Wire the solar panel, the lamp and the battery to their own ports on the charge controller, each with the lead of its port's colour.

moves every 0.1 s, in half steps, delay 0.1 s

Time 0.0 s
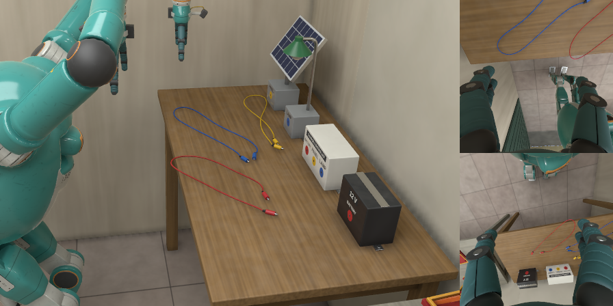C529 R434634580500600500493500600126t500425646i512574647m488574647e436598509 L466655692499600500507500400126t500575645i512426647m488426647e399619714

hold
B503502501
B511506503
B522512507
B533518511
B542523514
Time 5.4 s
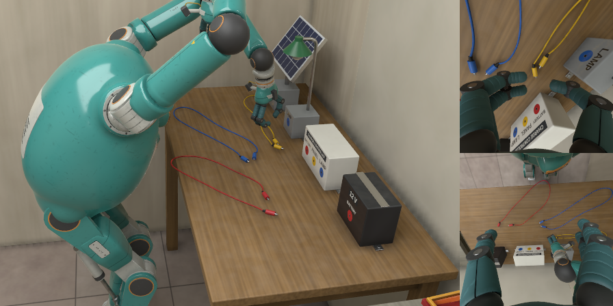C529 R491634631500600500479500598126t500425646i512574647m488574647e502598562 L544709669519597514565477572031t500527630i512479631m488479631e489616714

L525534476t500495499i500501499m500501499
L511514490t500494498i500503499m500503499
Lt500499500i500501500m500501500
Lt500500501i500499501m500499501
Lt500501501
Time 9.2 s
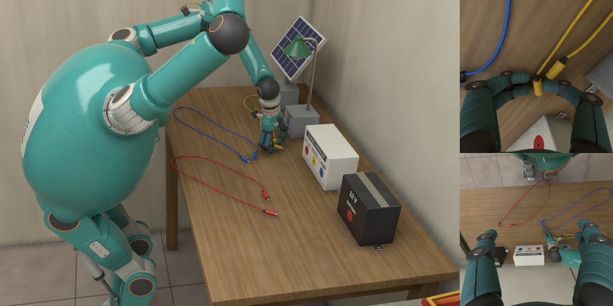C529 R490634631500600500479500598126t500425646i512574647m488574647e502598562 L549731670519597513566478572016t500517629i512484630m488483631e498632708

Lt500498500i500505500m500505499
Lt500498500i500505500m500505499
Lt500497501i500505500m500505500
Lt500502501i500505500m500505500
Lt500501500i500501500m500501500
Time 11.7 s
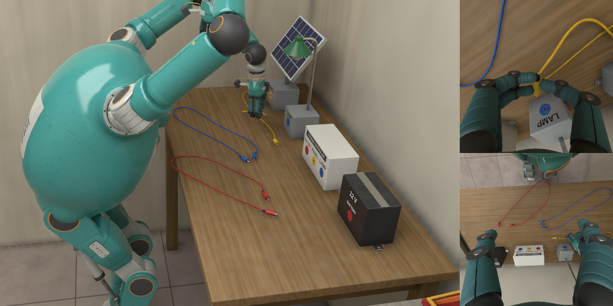C529 R491634631500600500479500598126t500425646i512574647m488574647e503598562 L535716701511599509536488593006t500513630i512492631m488490631e479620736

L472496618492464502500e429520573
L476496615490464501500e428520563
L478494616492462502500e432532558
L481500618493462500500e438532548
L492506612494466498500e456522531
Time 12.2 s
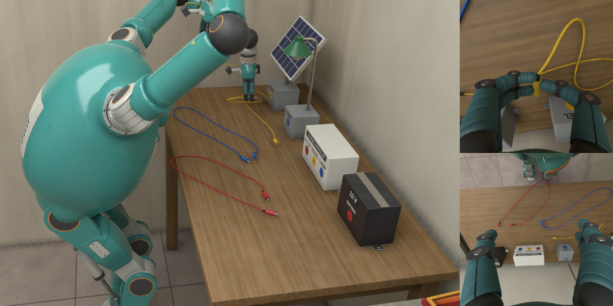C529 R491634631500600500479500598126t500425646i512574647m488574647e503598561 L526715734507600503499497600006t500513630i512492631m488490631e460626755

L521524585494476498500e500518507
L544540557497486501500
L545538529500494500500t500485489m500514491
L534524510t500486490i500509495m500513492
L515512503
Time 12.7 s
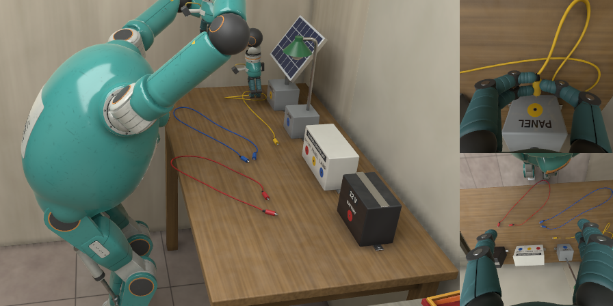C529 R491634631500600500479500598126t500425646i512574647m488574647e502598561 L533722751507600501483501598006t500513630i512492631m488490631e460633757

hold
hold
hold
L507498500
L516496501500498500500
L523496501
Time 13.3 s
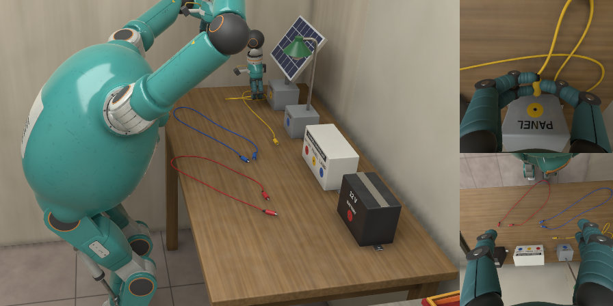C529 R490634631500600500479500598126t500425646i512574647m488574647e502598562 L535723752508600501483500598006t500513630i512492631m488490631e463634756

L528498501
L524498503
L519500503
L517500504501498498500
L515500503
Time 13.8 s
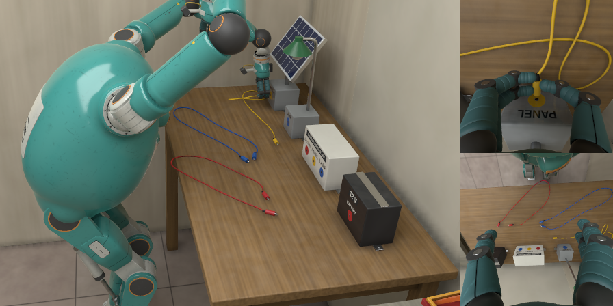C529 R491634631500600500479500598126t500425646i512574647m488574647e502598562 L540722752507600501482500598006t500513630i512492631m488490631e468635754

L514500504
L514500504t500485489m500514491
L517498504t500483488i500511494m500516490
L519498503t500482486i500513492m500517488
Lt500481486m500518488
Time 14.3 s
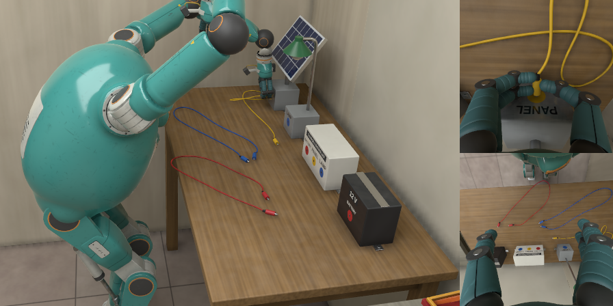C529 R490634631500600500479500598126t500425646i512574647m488574647e502598562 L543722753507600501481500598005t500513630i512492631m488489631e470637752

Lt500481485
hold
hold
L503498499
L497498498
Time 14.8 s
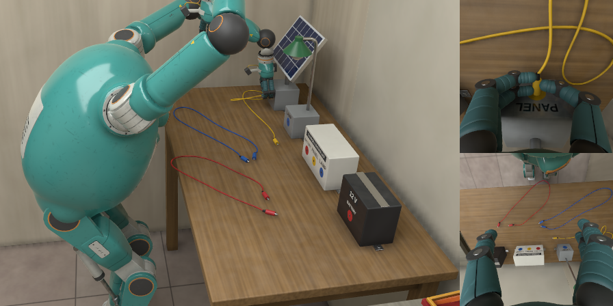C529 R490634631500600500479500598126t500425646i512574647m488574647e502598562 L544722753508600501481500598005t500513630i512492631m488489631e471637752

hold
hold
Lt500481487i500515490m500518490
Lt500480486i500516490
Lt500480485i500516489m500519489
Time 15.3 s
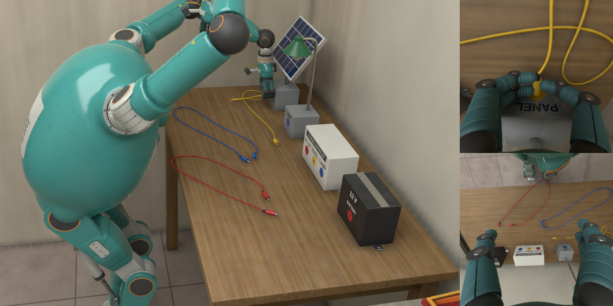C529 R491634631500600500479500598126t500425646i512574647m488574647e502598562 L544722753508600501481500598005t500513630i512492631m488490631e470637752

Lt500480485
Lt500486489i500509493m500512492
Lt500498497i500496498m500499497
Lt500507499i500487500m500490499
Lt500509499i500486500m500488499
Lt500511501
Lt500505500i500495500m500495500
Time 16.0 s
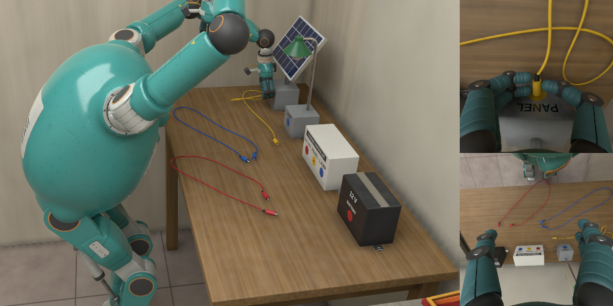C529 R490634631500600500479500598126t500425646i512574647m488574647e502598562 L544722753508600501481500598018t500518629i512483630m488483630e470637752

Lt500501500i500499500m500499500
hold
hold
L499498502
L496486500
L485472497
